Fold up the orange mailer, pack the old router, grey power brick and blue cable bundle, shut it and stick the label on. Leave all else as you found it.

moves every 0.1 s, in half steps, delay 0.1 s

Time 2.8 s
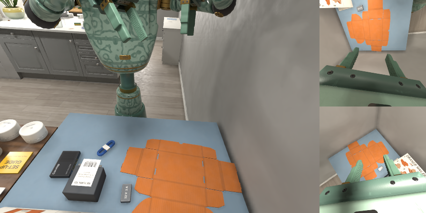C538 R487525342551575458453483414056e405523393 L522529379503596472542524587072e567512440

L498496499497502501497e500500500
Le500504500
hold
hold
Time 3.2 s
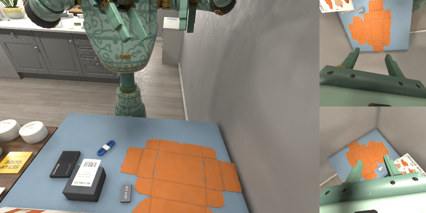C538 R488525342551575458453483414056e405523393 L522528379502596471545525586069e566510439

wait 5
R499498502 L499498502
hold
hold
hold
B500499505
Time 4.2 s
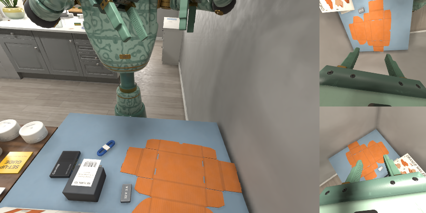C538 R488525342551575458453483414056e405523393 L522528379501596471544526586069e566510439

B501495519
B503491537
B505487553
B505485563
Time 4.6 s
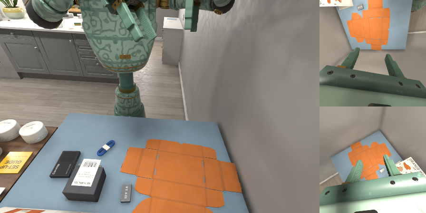C538 R496525344554575461459483410056e409523390 L527528383504596471538526589069e566510444

B505484567
B505485563
B504487553
B503490539
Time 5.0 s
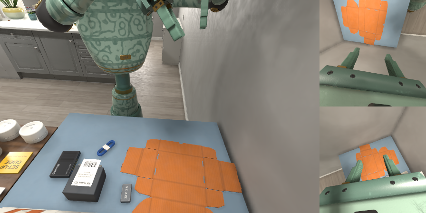C538 R516525351560575472476483404056e421523381 L539528396509596472521526594069e567510463

B502495520
hold
hold
hold
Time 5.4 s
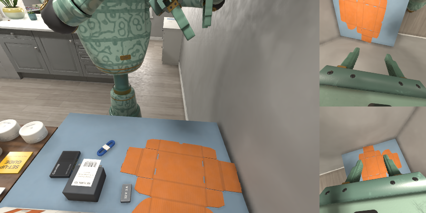C538 R521525354561575475481483403056e427523378 L542528400510596473516526595069e566511471

hold
hold
hold
hold
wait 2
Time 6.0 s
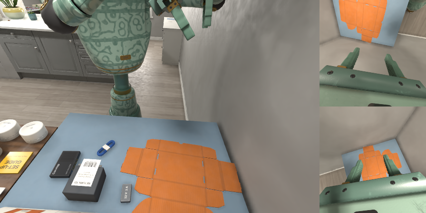C538 R521525354561575475481483403056e427523378 L542528400510596473516526595069e566510470

R499504502 L499504502
R500512500e499510497 L499512502e503500505
R500520500e499518497 L500520500e504502508
R500526500e499526496 L500526500e505510506
R499530502e499532496 L500530500e505518506
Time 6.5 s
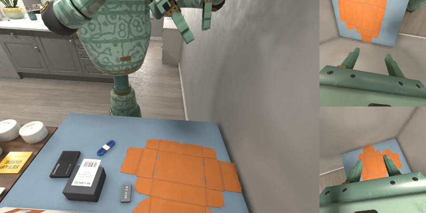C538 R521528354561575475481483403056e427525377 L542530400510596473516525595069e566511471

R497540501e497540495 L499540502e505528506
R500544500e497542495 L500544500e505532504
R500554500e497548495 L498552499e505538504
R499552502e497548495 L498550499e505538504
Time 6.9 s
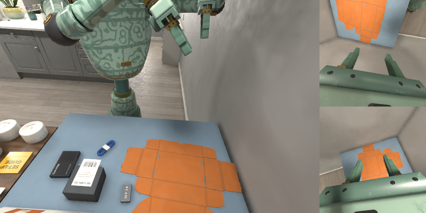C538 R521536354561575475481483403056e426533376 L542539400510596473516525595069e567516472

R499540502e499540496 L500540500e504532501
R498532499e500534494 L499532502e504530501
R498536499e500538494 L499538502e504534501
R500540500e500540494 L499540502e504534499
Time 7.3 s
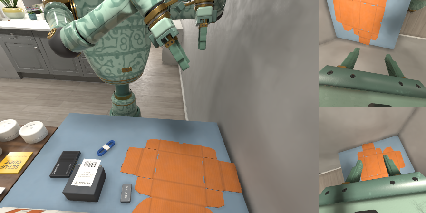C538 R521545354561575475481483403056e426542375 L542548399510596473516526595069e568524473

R500542500e500542494 L500542500e504536499
R499538502e500540494 L500538500e504534499
R499538502e500540494 L499538502e504534499
R499538502e500538492 L497538501e504534499
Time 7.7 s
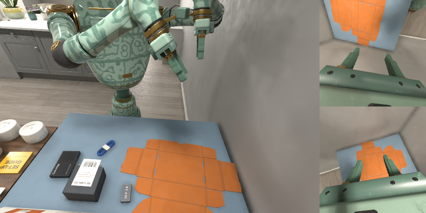C538 R521554353561575475481483403056e426551374 L542557399510596473516526595069e569531473

R500538500e500540492 L497540501e505536497
R500538500e500540492 L500538500502500501500e505536497
R500540500e500540492 L500538500e505536497
R499540502e500540492 L500538500e505536497
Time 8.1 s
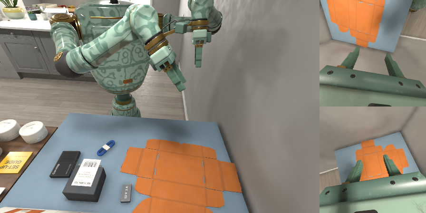C538 R521562353561575475481483403056e426559372 L542565399510596473516525595069e570539473

R497536501e500538492 L499536502e506534500
R498534499e501536490 L499534502e506532500
R500538500e501538490 L500540500e507536498
R500542500502500501500e501542490 L500544500e507538498
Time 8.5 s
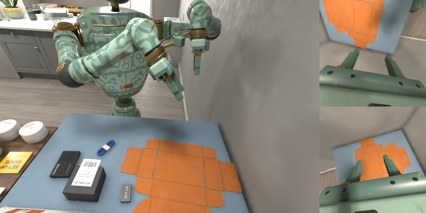C538 R521570353561575475481483403056e426567371 L542573399510596473516525595069e571546472

R500542500e501542490 L500542500e507538498
R499538502e500540487 L498536499e507536498
R499542502e500542487 L497540501e508538496
R500542500e500544487 L499542502e507540498
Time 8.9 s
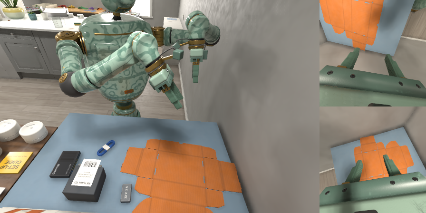C538 R521579353561575476481484403056e426576368 L542582399510596473516525595069e573554472

R500538500e500540487 L502540501e507538498
R499540502e500542487 L500542500e508538496
R497538501e500540485 L497538501e508536496
R498542499e500542485 L497542501e508538496
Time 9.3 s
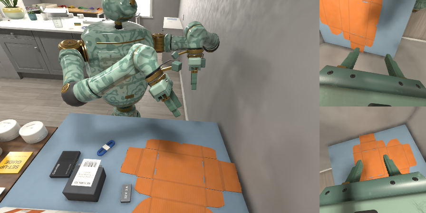C538 R521588353561576476481484403056e426585366 L543591399510596473516525596069e574562471

R500540500e500540485 L500540500e508538496
R501542503e500540485 L500540500e509538497
R499540502e501538484 L499538502e509538497
R497540501e499540483 L499542502e509538497
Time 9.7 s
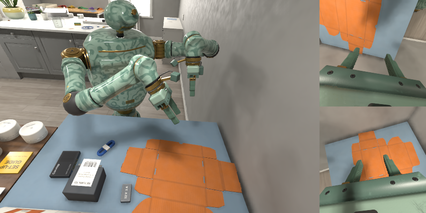C538 R521597353561576476481484403056e426593362 L542599399510596473516525595069e576570470

R498540499e499538483 L499542502e509538497
R500538500e501536484 L499538502e508536494
R499536502e501536484 L499538502e508536494
R499538504e499534483 L497538501e508534494
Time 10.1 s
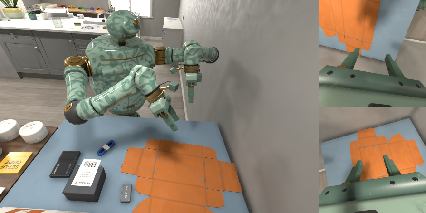C538 R521606353561575476481484403056e426601359 L542608399510596473516525596069e578578469

R499534502498500499500e500530481 L497534501e508532496
R499526502e500524481 L499526502e508528496
R497518501e501516484 L499520502e507522498
R497512501e497506489 L499512502498500499500
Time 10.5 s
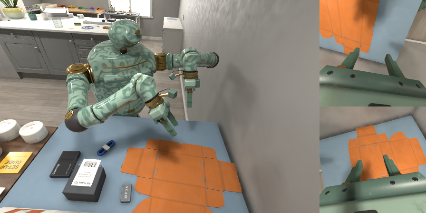C538 R521613353561575475481483403056e426607355 L542615399510596473516525595069e580584468

R499502504e495498494
R499498504e496496499 L497500503
hold
hold
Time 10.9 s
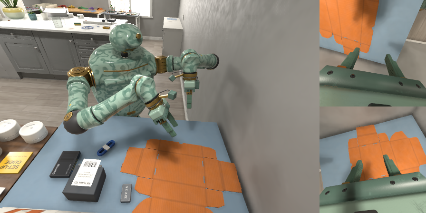C538 R521614354561575475481483403056e425607354 L542617400510595472516526595069e580586468

hold
R506524494504500501500 L502524488504500501500
R513552485505498504500 L504550474507500504500
R518580474509498505500 L506576460511500505500
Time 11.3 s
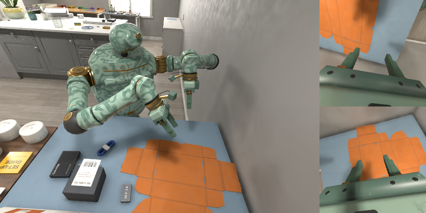C538 R521615353561576476481484403056e425609354 L542618399510596473516525595069e580587467

R521594471511498505500 L508588452513500506500
R523598472513498506500 L507594450514500509500
R524598470513498506500 L508598448514500509500
R525600468511498505500 L510598449512500508500
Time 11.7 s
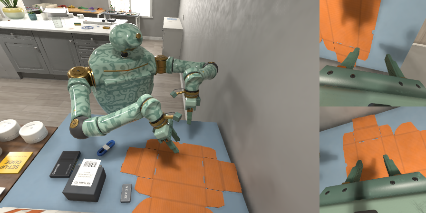C538 R526634347558580483483491402056e427619356 L544636389505598482515517597069e579597459

R522596469511498505500 L509594450511500505500
R518584476509498505500 L507580458511500505500
R514564481508498502500 L504562468507500504500
R509534490504500501500 L501532482503500503500
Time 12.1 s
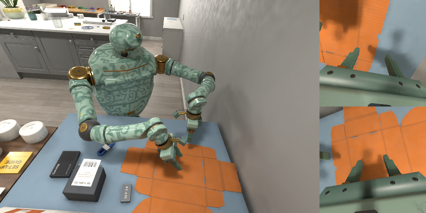C538 R531654341554583490485498401056e432626360 L546655379500600492514508599069e574608449

L502510494
hold
hold
hold
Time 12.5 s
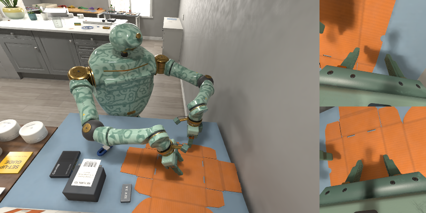C538 R532658340554584492485500401056e434628362 L546660377499600494514506599069e573611447

hold
Le498512499
Le492534498
L498500499e487552496
Le483558495
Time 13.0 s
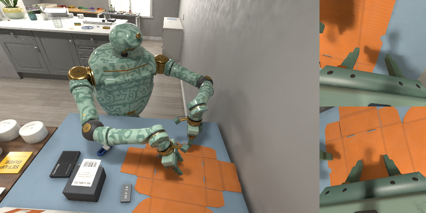C538 R532658340554584492485500401056e434627362 L546659377499600494514506599069e572614447

Le480558492
Le477554493
Le475550492
Le481534494
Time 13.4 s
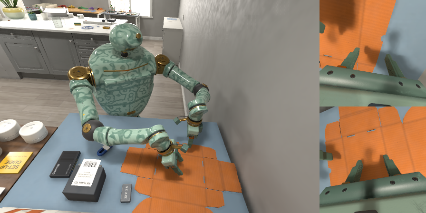C538 R532658340554584492485500401056e434628362 L546660377498600494514506599069e568626446

hold
hold
hold
R497518501 L498520499
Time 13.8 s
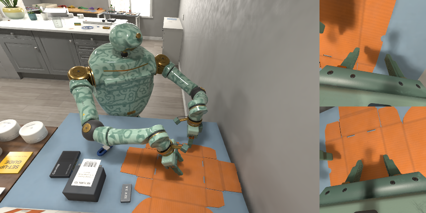C538 R532658340554584492485500401056e434627362 L546660377499600494514506599069e566630445

R496538501 L498542499
R494550500500498500500 L498554499500498500500
R494548500 L498552499
R496538501 L497538501
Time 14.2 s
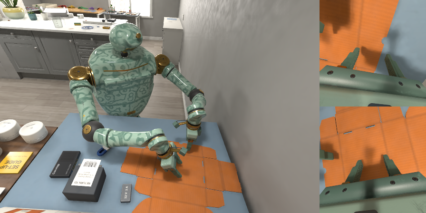C538 R532665340554584492486500401056e433631363 L546667376499600494514506599069e564635446

R497528501 L497522501e488524505
R499518502 L499508502
R499516502
R499518502 L500502500
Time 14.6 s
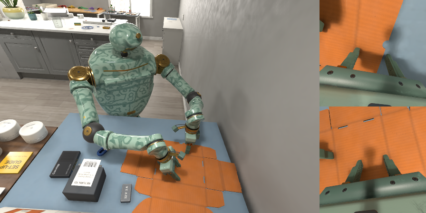C538 R531670339555583492486500401056e432634364 L546672377499600494513506599069e561640447

hold
hold
R501522504 L506502487
R500526506 L510502476
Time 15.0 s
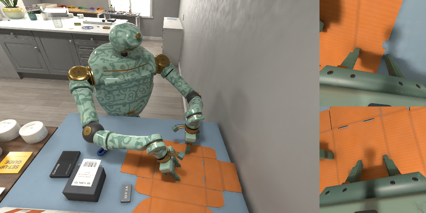C538 R531670339555583492486500401056e432634364 L546672377499600494513506599070e561640447

R501528509 L508502473
R501528511 L504500480
R503528511
L500498485
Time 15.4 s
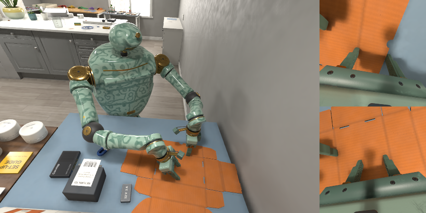C538 R531670340556583492486500401054e431634364 L547673374499600495513505599071e560639444

L499494489
L499490489
L499486491
L499482489
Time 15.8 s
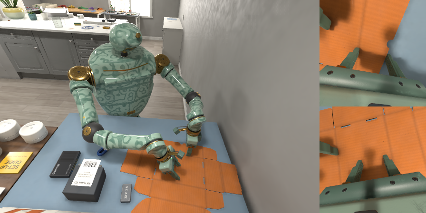C538 R531670340555583492486500401055e431635364 L547672373499600495514505599071e560638443

L499480489
L498476487
L498466479
L497454470
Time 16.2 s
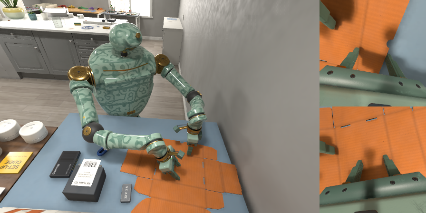C538 R531670340555583492486500401055e431635364 L547668372499600495514505599071e561636442

R503528505 L493450460
R501528503 L496454459
L495462448
R500528500 L494474439
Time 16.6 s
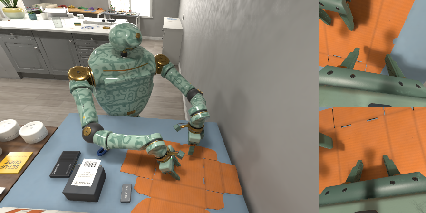C538 R531670340556583492486500401055e431635364 L546658364499600494514506599069e559628435

R501528498 L493486433
R501528496 L493498433
L493514435
R501528496 L493526441
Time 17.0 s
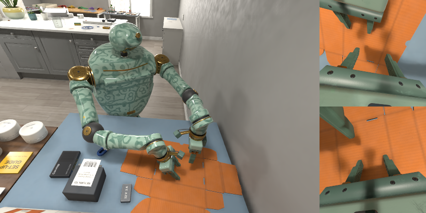C538 R531670340555583492486500401055e431634364 L544655351499600494513506599069e549622424

L496528453
L501522471498500499504
L511506505501500511500
L524490539506500523506
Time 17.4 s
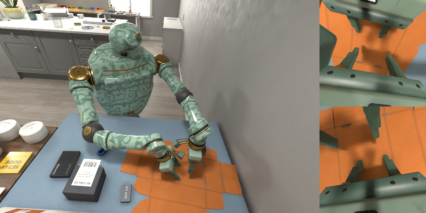C538 R531670340555583492486500401055e432634364 L543660344498600494514506599073e539618418

L535474569510500535500
L539466583512502541504
L537466583512502543500e576492553
L531474570512502537500e566482550
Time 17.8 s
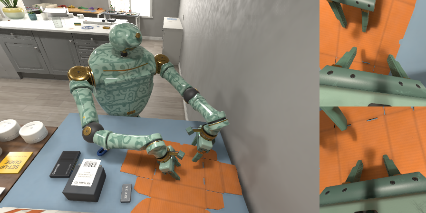C538 R531670340555583492486500401055e432634364 L549654359473596501513503599083e550621425

L515496553510500528500
L497522530507500519497
L481546509
L471558491503502503491
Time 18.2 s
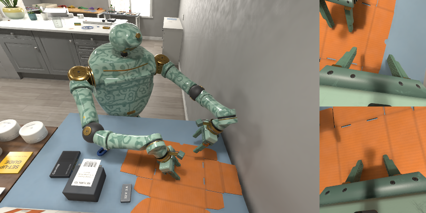C538 R531670340555583492486500401055e432634364 L550654368457590505513500599080e560621433

L472554481
L480540477500500500460
L490522484500498500460
L498508493500500500460
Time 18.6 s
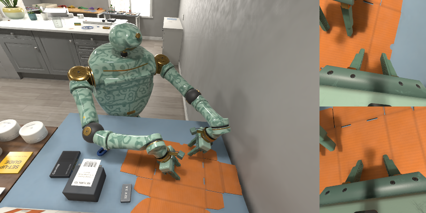C538 R531670340555583492486500401055e432634364 L545664365457590506514500599034e556626431

L503502497500500500466
hold
hold
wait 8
L504504495
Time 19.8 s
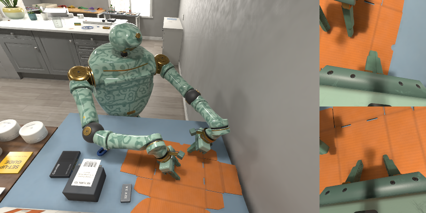C538 R531670340555583492486500401055e432634364 L545664365457590506514500599000e555627431

hold
L503504497
hold
hold
L505504510496500484522
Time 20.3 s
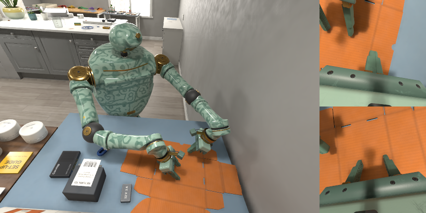C538 R531670340555583492486500401055e432634364 L545664364457590506514500599000e555626431

L509506524491500468540
L513510540486500452540
L514512544483502447531e535536563
L512530537486502456500e516540549
